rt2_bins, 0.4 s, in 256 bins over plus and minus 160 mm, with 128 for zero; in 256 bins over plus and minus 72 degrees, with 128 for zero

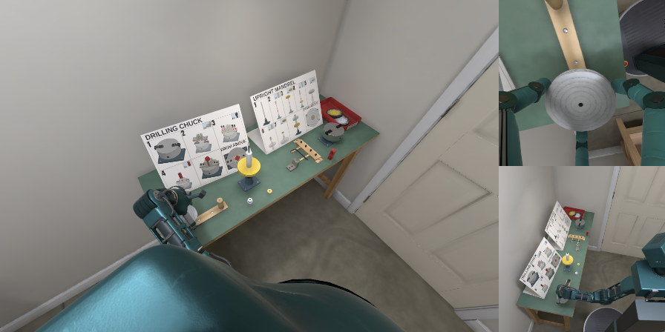R 131 456 97, 0 0 -100, -83 -55 0, 92, tips 0 -56 153, 46 27 152, -46 27 152. Base. Head 46 52. Camera 81 54 825, 42 44 -79, 72 -69 0

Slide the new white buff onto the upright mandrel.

0 166 134 177 128 128 116 123 128 128 128 128 128 128 128 128 128 128 128 128 128 128
